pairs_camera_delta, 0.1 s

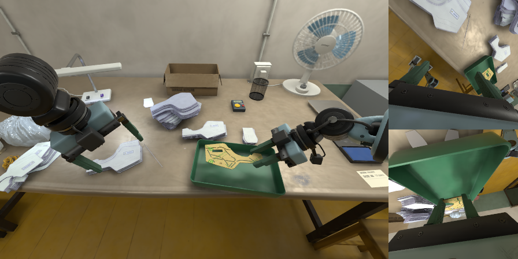R 194 88 495, -69 48 54, -10 68 -72, 40. L -188 54 390, 27 57 77, 77 -62 18, 110. Camera 481, 0 -73 -68

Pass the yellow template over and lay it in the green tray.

R: position x=+13 y=+20 z=+20 rotation rx=-0.4 ry=+0.2 rz=-0.3 grip=-2 | L: position x=+1 y=+0 z=+1 rotation rx=-0.1 ry=-0.2 rz=+0.1
